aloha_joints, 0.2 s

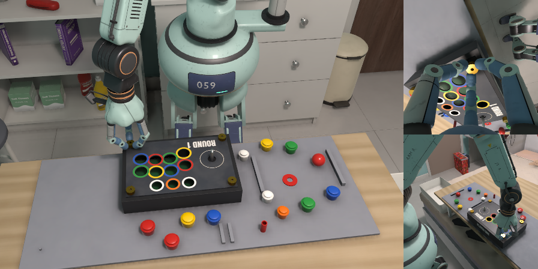R joints 32 30 119 9 25 -166, 343 -228 861, 1 0 -100, -59 81 -1, 14, tips 0 -13 146, 14 8 146, -13 9 146. Torso joints 283. Base. Camera 1059 -87 1583, -71 4 -70, 5 100 1
[0.557, 0.515, 2.083, 0.164, 0.430, -2.902, 0.10, 0.000, -0.013, 0.146, 0.014, 0.008, 0.146, -0.013, 0.009, 0.146, 0.283, 0.000, 0.000, 0.000]

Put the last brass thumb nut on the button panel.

[0.558, 0.520, 2.083, 0.169, 0.427, -2.566, 0.00, 0.000, -0.002, 0.140, 0.000, 0.000, 0.138, 0.001, 0.002, 0.139, 0.283, 0.000, 0.000, 0.000]
